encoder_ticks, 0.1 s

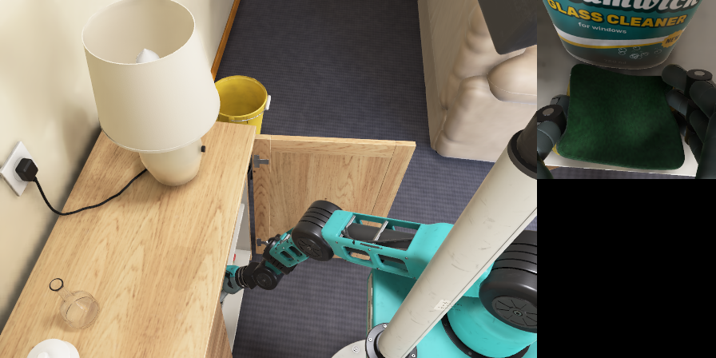R joints -64 113 54 -24 -32 50, 184 597 472, -1 78 -62, 98 11 13, 66, tips 0 -46 121, 19 31 123, 0 35 124, -19 37 123. Camera -314 356 1716, 59 8 -81, 14 -99 0
1314,3329,2658,1776,1681,2617,66,0,-46,121,19,31,123,0,35,124,-19,37,123

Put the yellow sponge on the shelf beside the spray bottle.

1312,3337,2644,1780,1685,2623,51,0,-41,122,19,31,123,0,32,123,-19,33,123
